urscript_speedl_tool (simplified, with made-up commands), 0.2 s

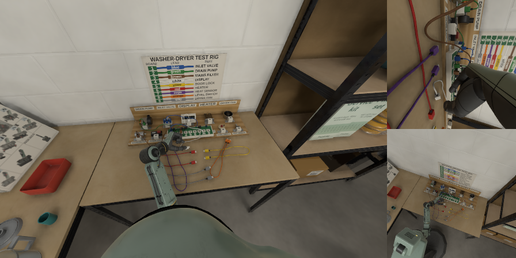R -64 640 489, 77 59 25, -29 -2 96, 14, tips 19 33 149, 21 79 150, 8 52 90, -13 49 80. Base. Head -17 46. Camera 1516, 0 72 70, 100 0 0

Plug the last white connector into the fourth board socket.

speedl(in_tool([0.003, -0.004, 0.006, -0.14, 0.00, -0.10]), a=5)
rq_move(226)
set_thumb([0.000, 0.000, 0.000])
set_index([0.000, 0.000, 0.000])
set_middle([0.000, 0.000, 0.000])
set_ring([0.000, 0.000, 0.000])
set_base([0.000, 0.000, 0.00])
set_head([0.00, 0.00])
